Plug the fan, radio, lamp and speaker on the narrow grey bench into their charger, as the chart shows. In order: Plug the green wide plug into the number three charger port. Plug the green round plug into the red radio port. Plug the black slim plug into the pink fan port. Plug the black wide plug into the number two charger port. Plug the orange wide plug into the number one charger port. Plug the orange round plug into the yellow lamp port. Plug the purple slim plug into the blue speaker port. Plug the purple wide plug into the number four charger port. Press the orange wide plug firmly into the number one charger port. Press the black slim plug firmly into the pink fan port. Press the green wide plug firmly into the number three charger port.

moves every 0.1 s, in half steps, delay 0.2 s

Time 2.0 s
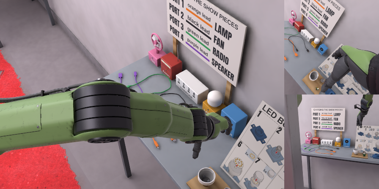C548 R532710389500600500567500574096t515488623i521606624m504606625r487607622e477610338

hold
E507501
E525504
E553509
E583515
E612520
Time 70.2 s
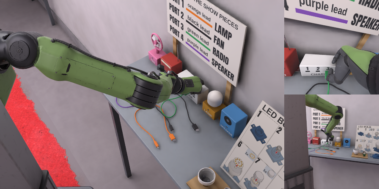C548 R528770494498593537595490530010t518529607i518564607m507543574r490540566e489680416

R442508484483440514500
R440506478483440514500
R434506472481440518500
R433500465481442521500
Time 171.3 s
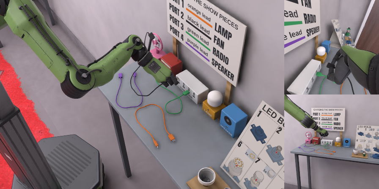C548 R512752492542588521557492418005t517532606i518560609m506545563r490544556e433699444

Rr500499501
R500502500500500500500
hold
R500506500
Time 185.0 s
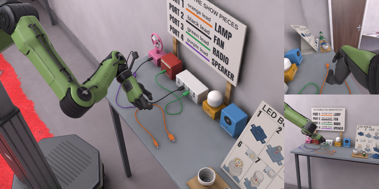C548 R491759467564576489503483402017t517525606i517569608m506544574r490541566e432710434

R500490500e500490500
R500474500e500476500
R500462500e500462500
R498462500e500462500
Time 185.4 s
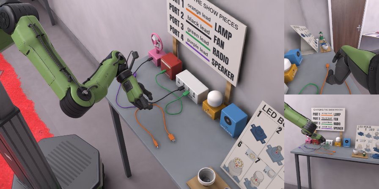C548 R491757467564576489503483402017t517525606i517569608m506544574r490541566e432708434

R498472500e500472500
R500488500
hold
hold
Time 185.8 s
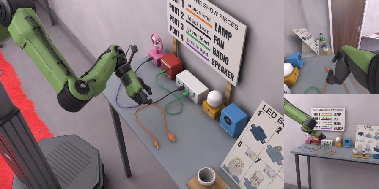C548 R491750467564576489503483402017t517525606i517569608m506544574r490541566e432702434

hold
hold
B500500497
B500500487
B500500473
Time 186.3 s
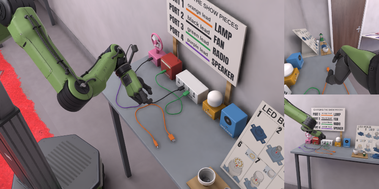C548 R491750467564576489503483402017t517525606i517569608m506544574r490541566e432702433

R498500498 B500500466
B500500474
hold
hold
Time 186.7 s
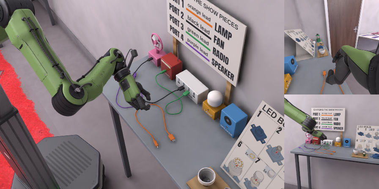C548 R488750456563576484496483402017t517525606i517569608m506544574r490541566e426702426

hold
hold
hold
hold
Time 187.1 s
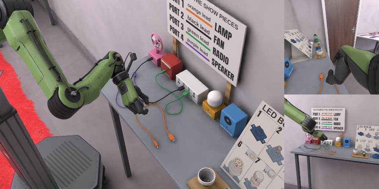C548 R488750455563576483495483402017t517525606i517569608m506544574r490541566e426702426

R510518497506512500500
R522538495510526501500
R532552494512538501500
R536558494512542503500
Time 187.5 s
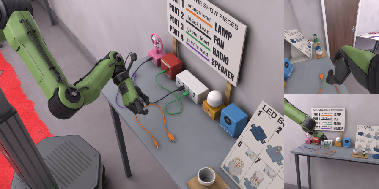C548 R489753454562576481489485402017t517525606i517569608m506544574r490541566e425707430

R536558494510542505500
R532552494508538506500
R530548494508534506500
R526544496508530506500
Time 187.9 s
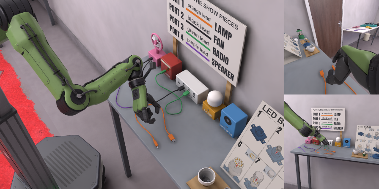C548 R496765453552580470460492409017t517525606i517569608m506544574r490541566e429718445

R520534495506524506500
R514524497504516504500
R508512499
hold
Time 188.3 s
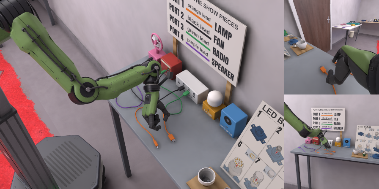C548 R501774451541584464442494419017t517525606i517569608m506544574r490541566e434720457

hold
R515508487500502500500
R530518472502504498500
R532530470504504498500
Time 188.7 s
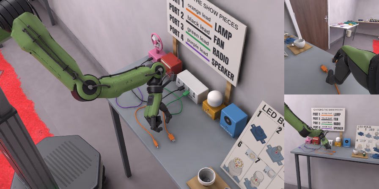C548 R502775451540584465441494420017t517525606i517569608m506544574r490541566e435720458

R523536477506502498500
R513532487506500498500
R504526496
R500518500504500500500
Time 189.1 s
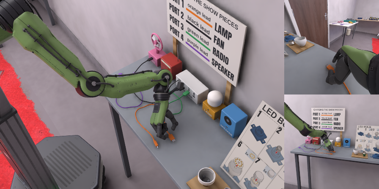C548 R508782445540585466439498421017t517525606i517569608m506544574r490541566e438719462

R502512500
R502506500
hold
Rt500499501
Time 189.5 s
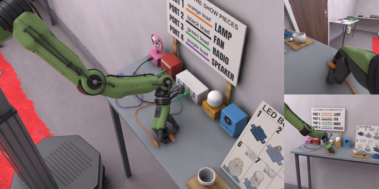C548 R508785445540586468439500421016t517526606i517569607m506544574r490541566e439719463

hold
Rt500503501i500496501
Rt500504501
Ri500495500
Rt500503500i501495500
Ri501495500
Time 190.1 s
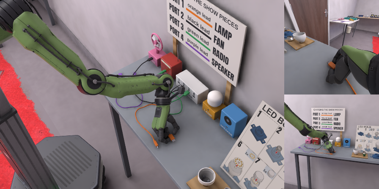C548 R508785445540586469439500421012t518528606i517566608m507544574r490541566e439719463

Rt500502500i501495500
Rt500502500i499500500
Rt499501499i500498499
Rt500504497i501495497m500500497r500500497
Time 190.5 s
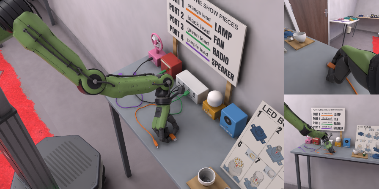C548 R508785445540586469439500421008t518530606i518561608m507544574r490541566e439719463

Rt500507496i502492496
Rt500507497m500500497r500500497
Ri501492497m500500497r500500497
Rt500503500i500495499m500500497
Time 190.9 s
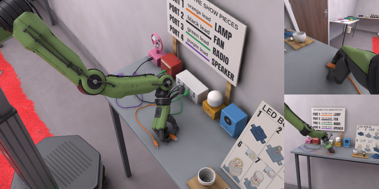C548 R508786445540586469439500421005t518532605i519560607m507544571r490541563e439719463

Rt500502500m500500497r500500497
R500500500t500503499m500500497r500501497
R500494500t501504498i501494497m500500497
R500486500498500500500t500505497i501493496m500500497r500501497
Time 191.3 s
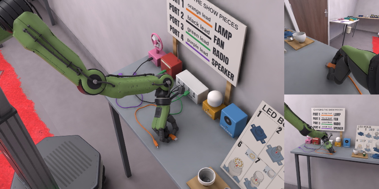C548 R508785445540586469439500421005t518532606i518560608m507544568r490541560e439719463

R500474500496500500500t500502499i501495498m500500497r500501498
R500464500494500500500t500501499i501496498m500501498
R500454500492500499500
R498452502492500501500
